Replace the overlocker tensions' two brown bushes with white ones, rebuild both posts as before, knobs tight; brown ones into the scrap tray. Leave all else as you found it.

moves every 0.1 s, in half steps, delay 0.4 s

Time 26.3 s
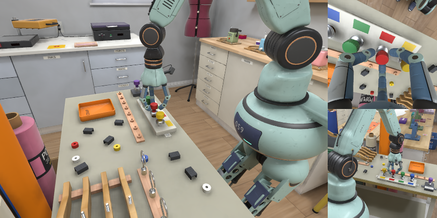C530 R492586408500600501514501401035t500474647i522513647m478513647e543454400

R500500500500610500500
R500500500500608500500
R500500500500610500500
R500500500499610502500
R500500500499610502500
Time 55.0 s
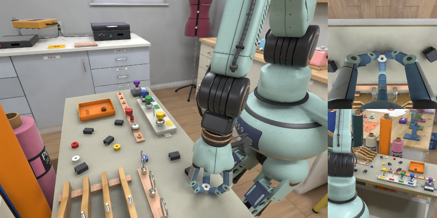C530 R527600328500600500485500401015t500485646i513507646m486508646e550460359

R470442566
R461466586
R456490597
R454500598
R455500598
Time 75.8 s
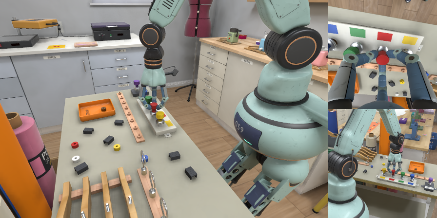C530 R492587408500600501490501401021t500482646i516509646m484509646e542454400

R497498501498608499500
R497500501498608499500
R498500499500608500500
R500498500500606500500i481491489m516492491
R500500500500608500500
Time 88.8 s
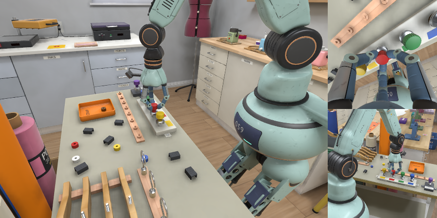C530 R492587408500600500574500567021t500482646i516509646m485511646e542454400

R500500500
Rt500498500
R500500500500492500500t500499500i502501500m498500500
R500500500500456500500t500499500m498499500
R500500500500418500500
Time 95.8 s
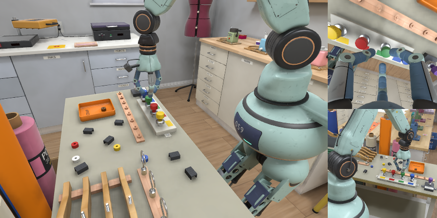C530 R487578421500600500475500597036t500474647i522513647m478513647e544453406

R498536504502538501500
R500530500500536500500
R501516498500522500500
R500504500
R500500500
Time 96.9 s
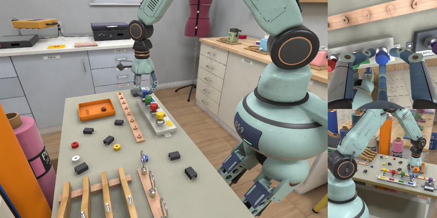C530 R480587439500600500532500595036t500474647i522513647m478513647e535462415

R500500500500454500500t500505500i495497500m501499500
R500500500500416500500t500501500i498499499m503498499
R500502500502400501500t500506497i491494495m511494495
R500502500502398501500t500513493i484489489m520490489
R500500500500396500500t500518491i479486486m524488485
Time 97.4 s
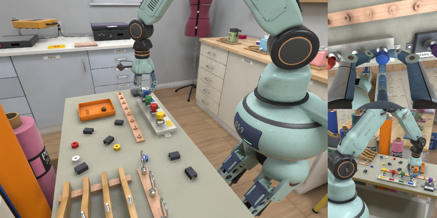C530 R480587439500600500526500597025t500480647i517510647m482510647e535462415

R500500500500396500500t500516492
R498498499500396500500t500516492m523489486
R498498499500394500500m523490487
R498498499500394500500
R498498499502396501500
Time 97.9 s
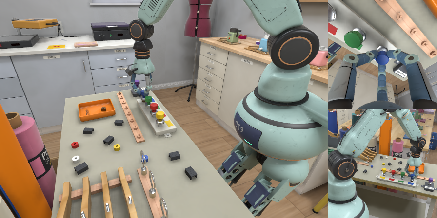C530 R480587439500600501441499580021t500482646i515509646m483509647e535461415

R500498500502396501500
R498498499500396500500
R498498499500396500500
R500498500502398501500
R500498500502396501500
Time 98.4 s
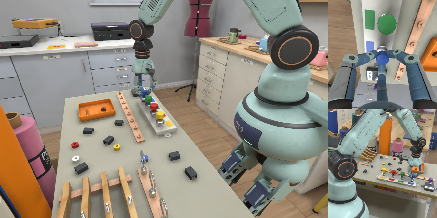C530 R480587439500600500400500494021t500482646i516509646m483508646e535461415

R498498499500394500500
R500498500500396500500
R500498500502396501500
R500498500502396501500
R500498500500396500500
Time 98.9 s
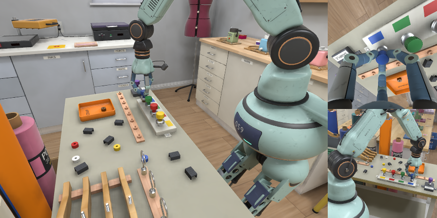C530 R480587439500600500449500414021t500482646i516509646m484509646e535461415

R500498500500396500500
R500498500502404501500
R500498500502438501500
R500498500500478500500
Rt500514493i482489489m520493489
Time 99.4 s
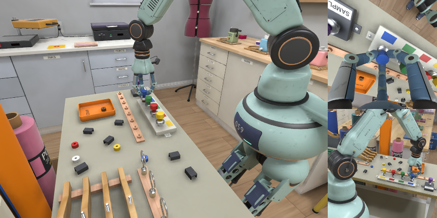C530 R480587439500600500544500410021t500482646i516509646m484509646e535462415

Rt500511495i485491492m517495492
hold
hold
Rm516493492
R502498501
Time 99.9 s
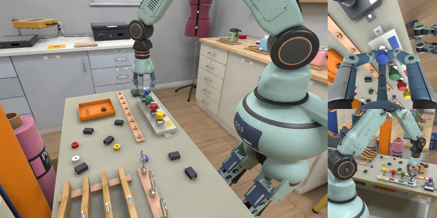C530 R480587439500600501580500440021t500482646i516509646m484509646e535461415

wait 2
R502498501500504500500t500506497i492495496m509497496
R502498501500506500500t500501500i499500500m501500500
R500498500500508500500t500498500i502501500m498501500
R500498500500514500500t500496500i503502500m497502500
R502498501500548500500t500494499i505503499m495503499
R502500501500584500500t500495500
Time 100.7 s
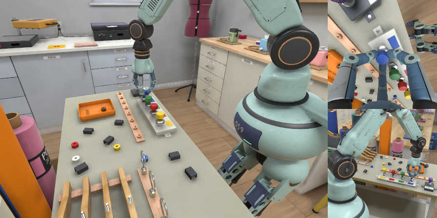C530 R480587439500600501579500438022t500481646i517509647m484510647e535461415

R500500500500600500500t500498500i502502500m497501500
R498500499500602500500
R498500499500602500500
R500500500497602501500
R500500500497602501500
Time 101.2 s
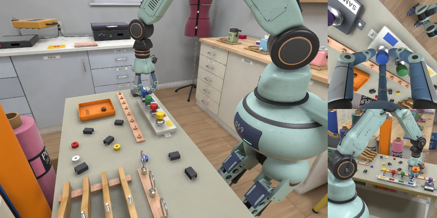C530 R480586439500600501543501410034t500475646i522512646m479513646e535461415

R500500500500604500500
R500500500500602500500
R500500500500602500500
R500500500498602499500
R500500500498604499500
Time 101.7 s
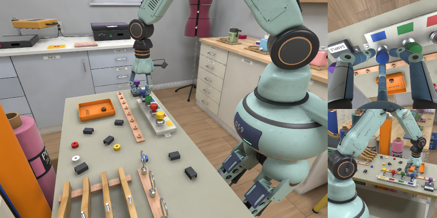C530 R480586439500600500449500414035t500475646i522513647m478513647e535461415

R500500500500604500500
R500500500500602500500
R500500500500604500500
R500500500500604500500
R500500500499602502500
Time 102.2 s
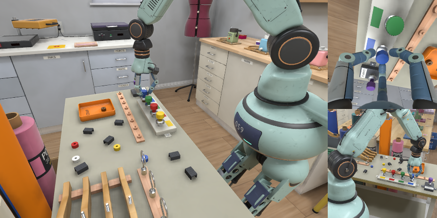C530 R480586439500600500400500493035t500475646i522513647m478513647e535461415

R500500500499602502500
R500500500498602499500
R500500500498602499500
R500500500500604500500
R500500500500602500500t500504500i496498500m505497500
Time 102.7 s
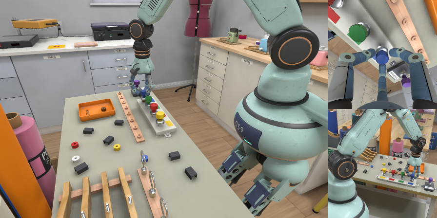C530 R480586439500600501439499579035t500475646i522513647m478513647e535461415

R500500500500602500500
R500500500500598500500t500504500i496497500m505497500
R500500500500564500500t500504500i496497500m505497500
R500500500500518500500t500504500i496497500m500499499
R500500500500462500500t500499500i495498500m500499499
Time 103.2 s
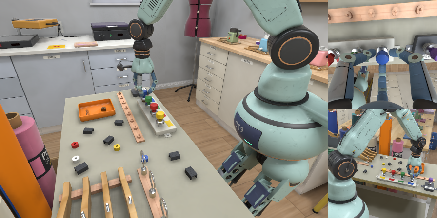C530 R480586439500600500531500595031t500477646i520512647m480512647e535461415

R500500500500418500500t500503499i495498498m506495497
R500500500500400500500t500509496i489493494m515491494
R501500498500394500500t500515493i484488489m521489489
R501500498502396501500t500515493i483488489m521489489
R500500500500396500500
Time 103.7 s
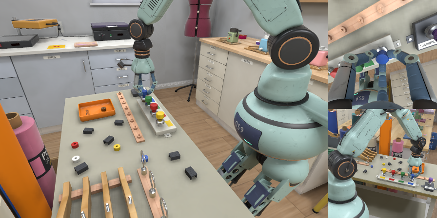C530 R480586439500600500546500589025t500479647i516510647m482511647e535461415

R500498500500396500500
R501498498500394500500i484488489
R501500498500394500500
R501500498500396500500
R500498500500396500500
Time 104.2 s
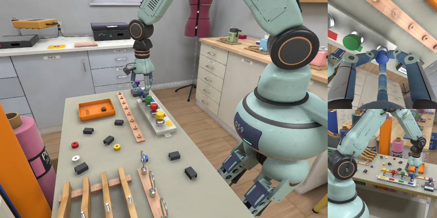C530 R480587439500600500451500587021t500481646i515510646m484510647e535461415

R500498500500396500500
R500500500500396500500
R502498501502394501500
R502498501502394501500i484487489m519489489
R500500500500396500500
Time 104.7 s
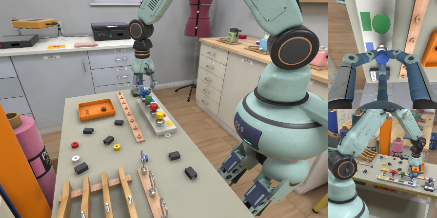C530 R480587439500600500400500507021t500481646i515510646m485510647e535461415

R500498500500396500500
R502498501500394500500
R502500501502396501500
R502498501502396501500
R500498500501394498500
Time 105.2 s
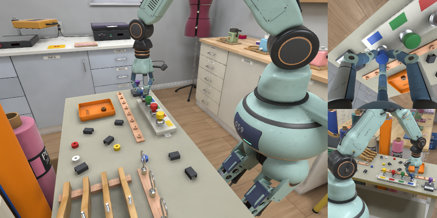C530 R480587439500600500432500426021t500481646i515509646m485510647e535461415

R499500502501396498500t500511495i488490492m514492492
R499498502502396501500t500504499i496496498m505497498
R499498502502402501500t500499500i501500500m499500500
R500500500500440500500t500497500i502501500m497501500
R500500500t500495500i504502500m496502500
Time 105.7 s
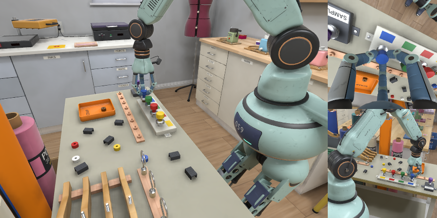C530 R480586439500600500535500406021t500481646i516509646m485510647e535461415

R500500500500498500500t500494500i505502500m495503500
Rt500497500m496502500
R500500500
Rm499500500
hold
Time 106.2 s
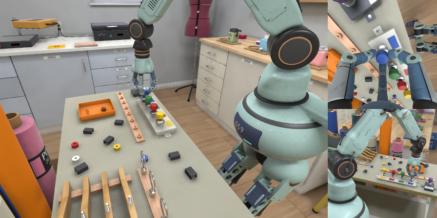C530 R480586439500600500580500439029t500477646i519511647m481512647e535461415

R500502500
hold
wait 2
R500500500500542500500
R500500500500586500500
R500500500500604500500
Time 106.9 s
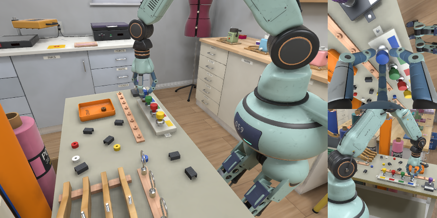C530 R480587439500600501579500439035t500475646i522513647m478513647e535461415

R500500500500606500500
R500500500499604502500
R500500500499604502500
R500500500498604499500
R500500500498602499500
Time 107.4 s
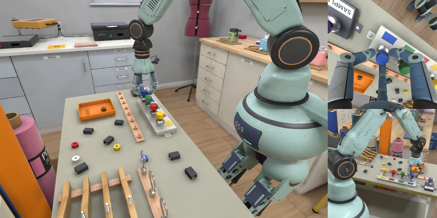C530 R480587439500600501530501405035t500475646i522513647m478513647e535461415

R500500500500604500500
R500500500500604500500
R500500500498604499500
R500500500498604499500
R500500500500604500500
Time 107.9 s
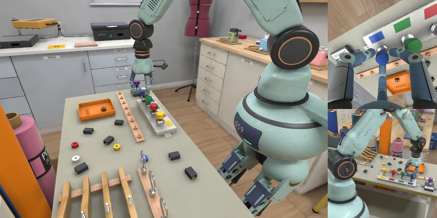C530 R480587439500600501437500422035t500475646i522513647m478513647e535461415

R500500500500604500500
R500500500500606500500
R499500502500606500500
R500500500499604502500
R500500500499604502500
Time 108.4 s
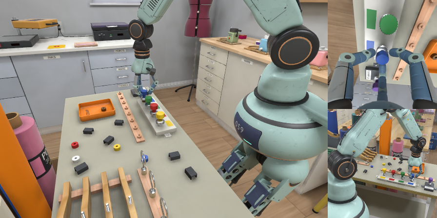C530 R480587439500600501400500500035t500475646i522513647m478513647e535461415

R500500500500604500500
R500500500498606499500
R500500500500604500500
R500500500500604500500t500505500i495497500m505497500
R500500500500604500500
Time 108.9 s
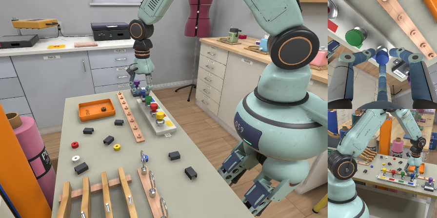C530 R480587439500600501453499588035t500475646i522513647m478513647e535461415

R500500500500598500500m505497500
R500500500499564502500t500505500i495497499m505497499
R500500500499518502500m501499499
R500500500500462500500t500501500i498499500m502497499
R500500500501418498500t500506497i492495496m509493495
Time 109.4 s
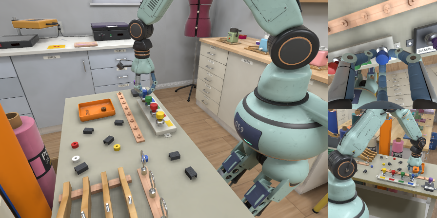C530 R480587439500600501548499588027t500479646i518511647m482511647e535461415

R500500500500400500500t500511494i486491492m516491491
R500500500500396500500t500515492i481488488m521489488
R500498500502394501500i482488489m520489489
R500498500502396501500i483489490m519489490
R500498500500396500500
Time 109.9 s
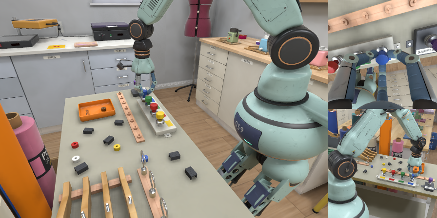C530 R480587439500600500528500596023t500481647i516510647m483510647e535461415

R500498500500394500500
R500498500500396500500
R500498500500396500500
R500498500502396501500
R500498500502394501500
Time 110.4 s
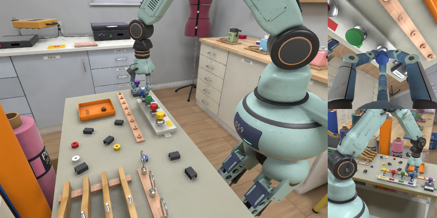C530 R480587439500600500435500576021t500482646i515510646m485510646e535461415

R500498500500394500500
R500498500501394498500
R500498500502394501500
R500498500500396500500
R500498500500396500500
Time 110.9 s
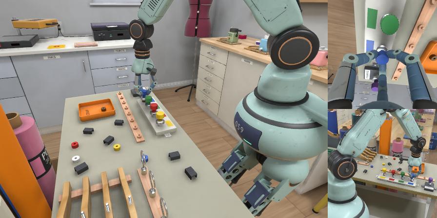C530 R480587439499600500401500487021t500481646i516509646m485510646e535461415

R500498500500396500500
R500498500502396501500i483488490
R500498500502396501500
R499498502500394500500
R499498502500396500500t500511495i487491493m513492493
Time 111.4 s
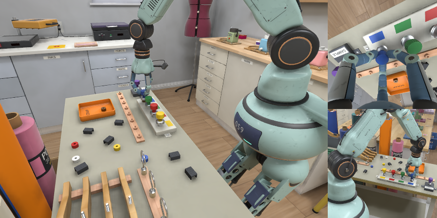C530 R480587439500600500457500410021t500481646i516509646m485510646e535461415

R500498500502396501500t500504499i495497498m505497498
R500498500502402501500t500499500i501500500m499500500
R500498500500438500500t500497500i502501500m497501500
R500500500500478500500t500495500i504502500m496502500
hold
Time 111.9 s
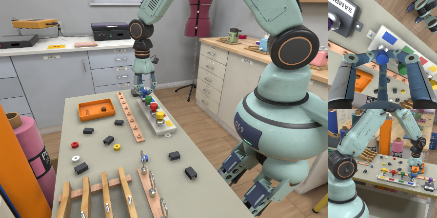C530 R480587439500600500543500410021t500482646i516509646m485510646e535461415

R500500500t500498500
R500500500500508500500m498501500
R500500500500544500500t500499500i501501500m498500500
R500500500500584500500
R500500500500600500500
